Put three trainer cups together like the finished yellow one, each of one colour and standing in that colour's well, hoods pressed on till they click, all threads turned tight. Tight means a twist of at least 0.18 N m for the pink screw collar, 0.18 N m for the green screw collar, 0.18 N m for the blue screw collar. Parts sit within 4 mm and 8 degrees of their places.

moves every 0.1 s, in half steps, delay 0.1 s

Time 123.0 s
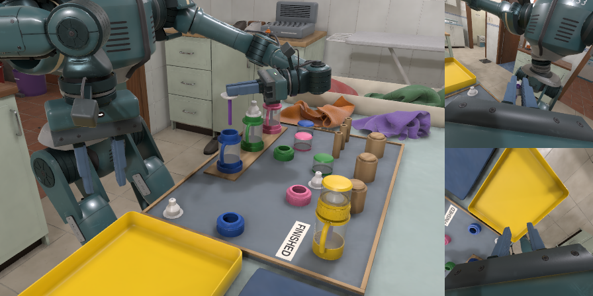C525 R458570367500600500411500455034e382519367 L502566466401509490490500600011e530558542

L500514498
L500528496
L500544498
L500554500
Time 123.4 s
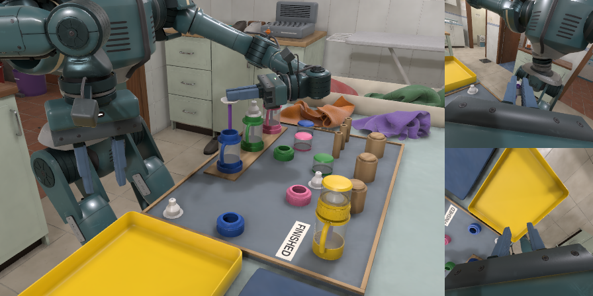C525 R458570367500600500411500455034e382519367 L502571465401509490490500600011e529560541

L500558502
L498554500
L498544500
L500534500
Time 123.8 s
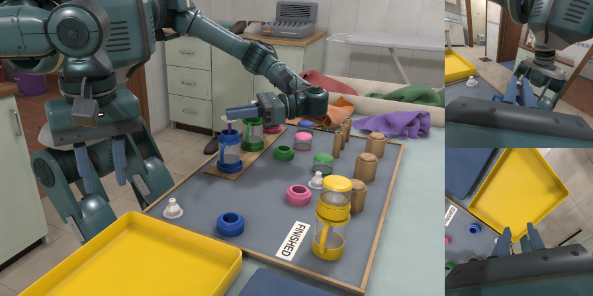C525 R458570367500600500411500455034e382519367 L502583465401509490490500600011e527565539

L502522500
L500514500
hold
hold
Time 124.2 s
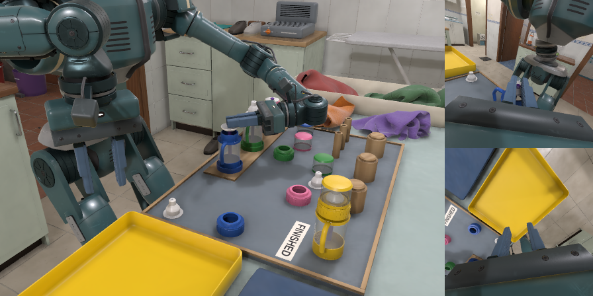C525 R458570367500600500411500455034e382519367 L502586465401509490490500600011e526566539

hold
L500504500
L502510500
L502512500
L500510500
